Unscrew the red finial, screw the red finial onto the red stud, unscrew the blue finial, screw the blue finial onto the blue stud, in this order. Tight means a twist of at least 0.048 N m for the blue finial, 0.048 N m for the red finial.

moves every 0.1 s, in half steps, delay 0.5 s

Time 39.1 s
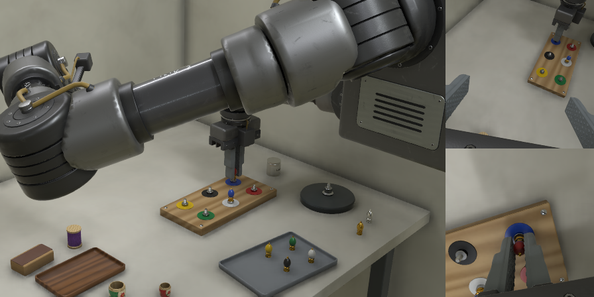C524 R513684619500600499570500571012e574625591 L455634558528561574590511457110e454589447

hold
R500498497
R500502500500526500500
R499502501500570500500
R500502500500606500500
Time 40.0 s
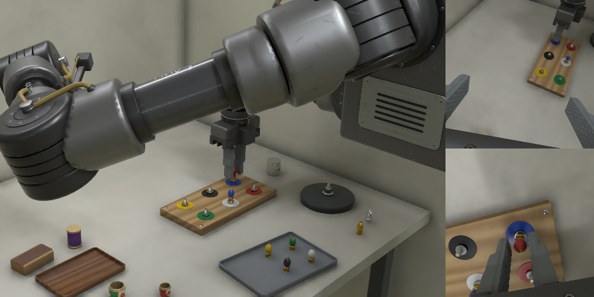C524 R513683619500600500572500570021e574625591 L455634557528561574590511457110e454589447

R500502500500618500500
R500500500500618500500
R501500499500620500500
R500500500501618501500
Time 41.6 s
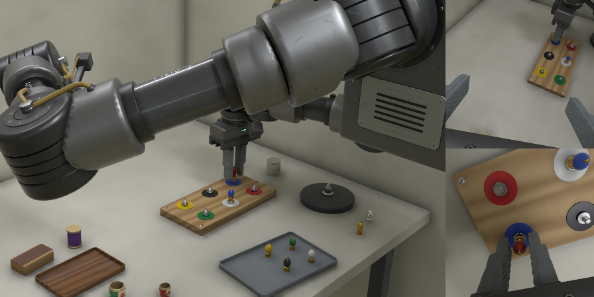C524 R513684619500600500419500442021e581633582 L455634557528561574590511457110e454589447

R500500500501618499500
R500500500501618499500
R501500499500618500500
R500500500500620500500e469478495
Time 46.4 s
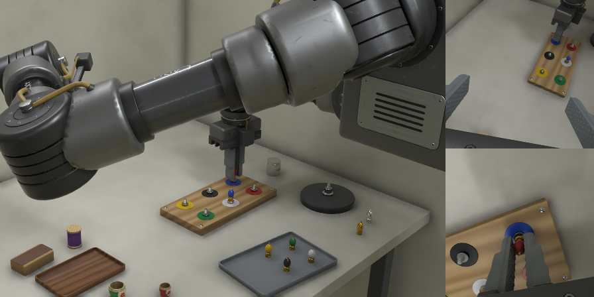C524 R513684619500600499573500568012e575626591 L455634558528561574590511457110e454589447

R500494500500500500509
hold
hold
R501502499500508500500
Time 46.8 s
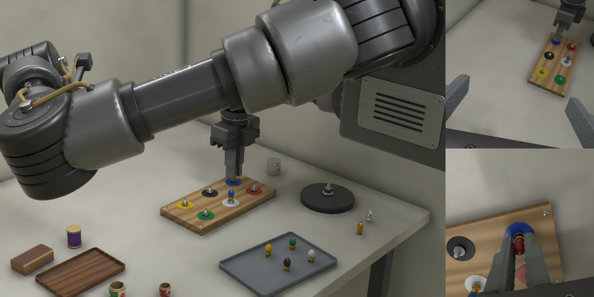C524 R513684619500600499568500573012e575626591 L455634558528561574590511457110e454589447

R500502500500548500500
R500502500500590500500
R501500499500614500500
R501500499501620499500
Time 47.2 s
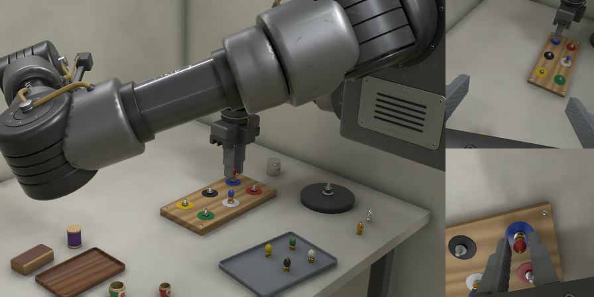C524 R513683619500600500568500573021e574625591 L455633557528561574590511457110e454589447

R501500499500618500500
R500500500500618500500
R500502500500618500500
R500500500501618499500
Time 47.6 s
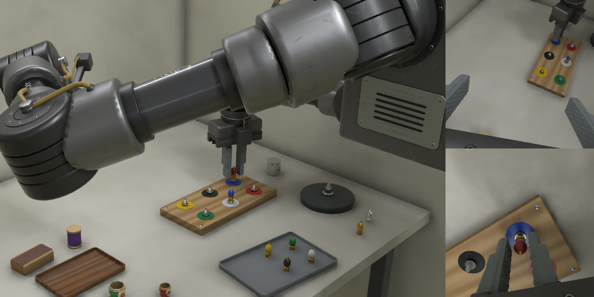C524 R513683619500600499592500540021e575627589 L455634557528561574590511457110e454589447

R500500500500620500500
R500500500500618500500
R501500501500618500500
R501500501501620499500
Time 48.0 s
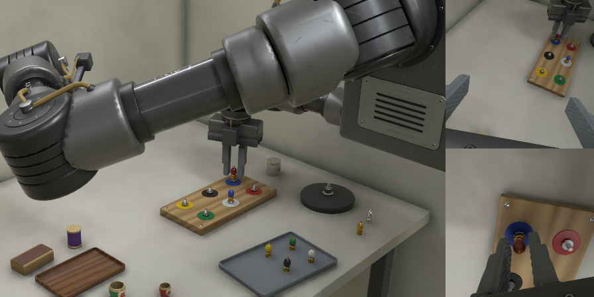C524 R513683619500600499591500458021e578631584 L455634557528561574590511457110e454589447

R500500500501620499500
R500500500500618500500
R500500500501618501500
R500500500500618500500
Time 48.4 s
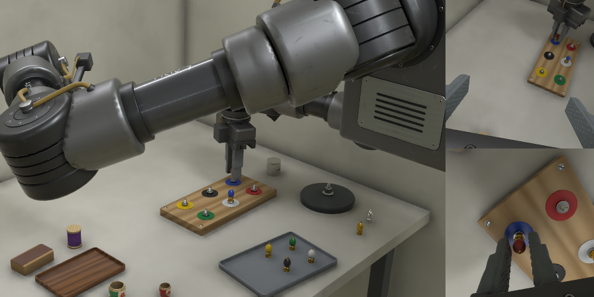C524 R513684619500600499530499405021e580633582 L455634557528561574590511457110e454589447

R500500500500618500500
R500500500500620500500
R501502499500618500500
R500500500500620500500
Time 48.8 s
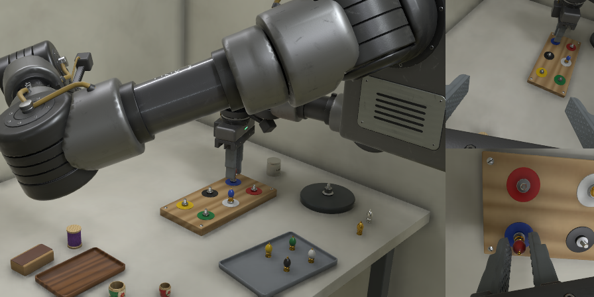C524 R513684619500600500449500414021e581634582 L455634557528561574590511457110e454589447

R500500500500618500500
R500500500500618500500
R500500500500618500500
R500498500500618500500
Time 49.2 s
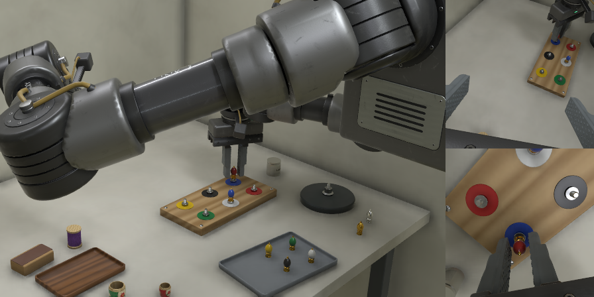C524 R513684619500600500400500491021e580633582 L455634557528561574590511457110e454589447

R500500500499618499500
R501500499499618499500
R500500500501620499500e476484497
R500500500501610499500e492494499
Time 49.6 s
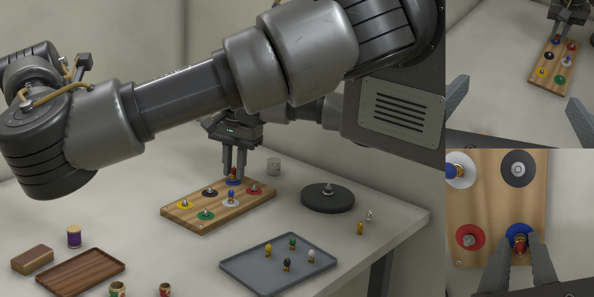C524 R513684619500600500420500560021e577631583 L455634557528561574590511457110e454589447

R500500500500572500500
R500500500500530500500
R501500499
R500500500500500500479
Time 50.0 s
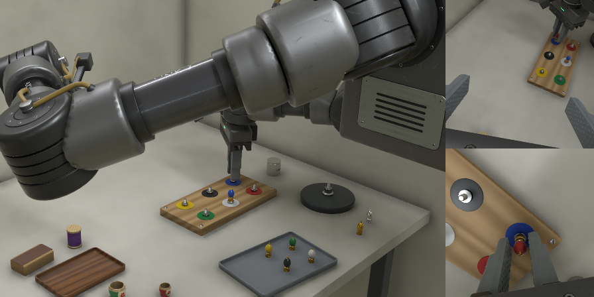C524 R513684619500600500501500600021e570626582 L455634557528561574590511457110e454589447

R501500501
hold
hold
R501500499500492500500
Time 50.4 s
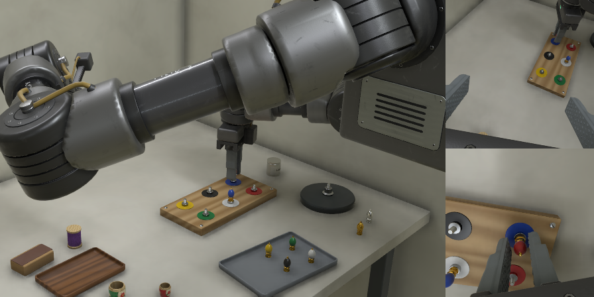C524 R513684619500600500533500594021e569625582 L455633557528561574590511457110e454589447

R501498499500452500500
R501498499500410500500
R501498499500386500500
R501496499500380500500
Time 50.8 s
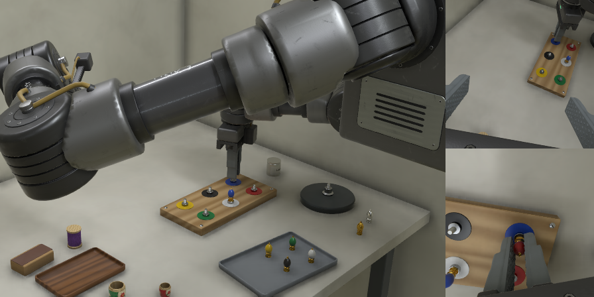C524 R513684619500600500533500594012e569625582 L455634557528561574590511457110e454589447

R500496500500378500500
R500494500500378500500
R500494500500378500500
R500494500500378500500
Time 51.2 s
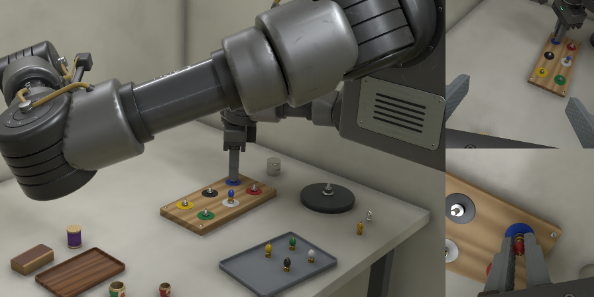C524 R513684619500600500483500599012e573628583 L455634557528561574590511457110e454589447

R500494500500380500500
R500494500501382501500
R500494500501382501500
R500494500501380501500
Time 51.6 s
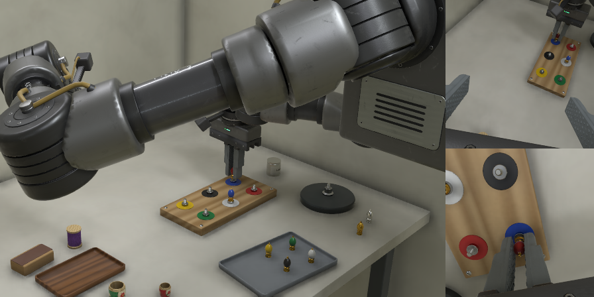C524 R513684619500600500415500553012e578632583 L455634558528561574590511457110e454589447

R500494500500380500500
R500494500501380499500
R500494500500382500500
R500494500501382501500
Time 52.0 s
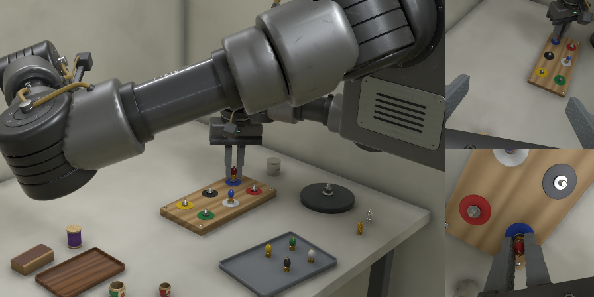C524 R513684619500600500404500472012e581634582 L455634558528561574590511457110e454589447

R500494500501382501500
R500494500500380500500
R500494500500380500500
R500494500500382500500
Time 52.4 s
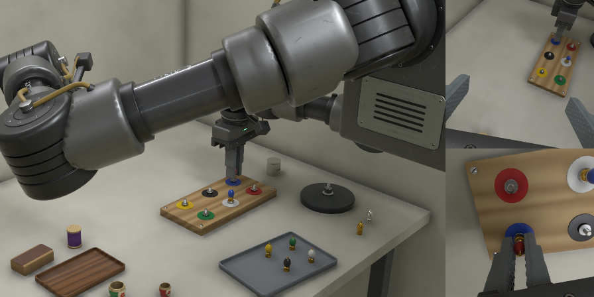C524 R513684619500600500448500415012e581634582 L455634558528561574590511457110e454589447

R500494500501382501500
R500494500501382501500
R500494500501382501500
R500494500501382499500
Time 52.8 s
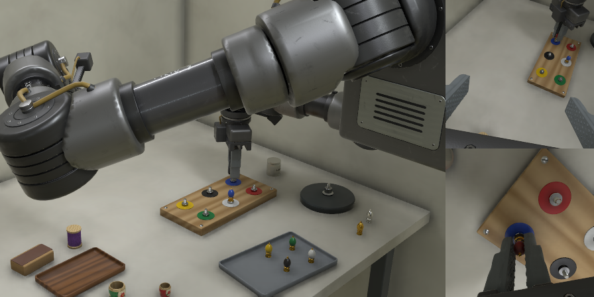C524 R513684619500600499529499404012e580633582 L455634558528561574590511457110e454589447

R500494500501382499500
R501494499500380500500
R501494499500382500500e486480523
R501494499500390500500e491488514
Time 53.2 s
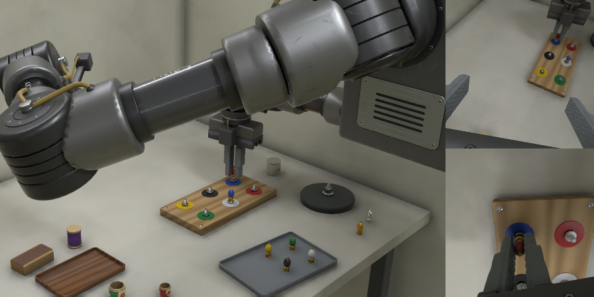C524 R513684619500600499590500457012e578631584 L455634558528561574590511457110e454589447

R501494499500428500500
R501494499500470500500
hold
hold
